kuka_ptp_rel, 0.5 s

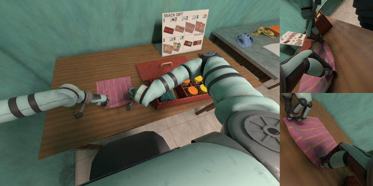R joints 75 48 -91 130 54 -95 129, 395 -78 35, 0 1 -100, 99 17 0, 0, tips 13 33 106, 16 43 106, 2 41 107. L joints 67 61 -79 119 84 -43 6, 395 87 35, 0 0 -100, -21 98 0, 0, tips 11 -34 105, 17 -40 105, 3 -42 106. Torso joints 235. Base. Head -17 52. Camera 133 -22 544, 48 -18 -86, -29 -96 4

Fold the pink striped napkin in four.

R: PTP_REL {A1 -2.44, A2 -1.67, A3 -2.56, A4 3.93, A5 -1.87, A6 -6.25, A7 6.36}
L: PTP_REL {A1 -3.88, A2 0.71, A3 -0.10, A4 5.24, A5 -8.89, A6 -0.66, A7 6.91}
L: GRIP(0.4)
SET_torso({t1 -1.0})
